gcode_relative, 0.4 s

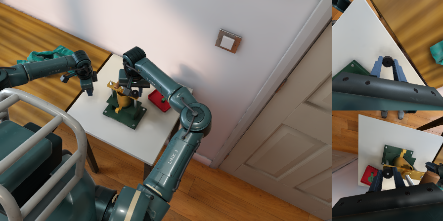R 518 -50 203, 0 0 -100, -29 96 0, 28. L 554 182 47, 1 -1 -100, 86 52 0, 28. Base. Camera -45 -272 1138, 49 8 -87, 30 -95 9

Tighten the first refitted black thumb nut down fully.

T1 G91 G1 X0.1 Y-0.2 Z-0.1 A0.0 B0.0 C-45.8 S0.0
T2 G91 G1 X0.0 Y0.0 Z0.0 A0.0 B0.0 C0.0 S1.5
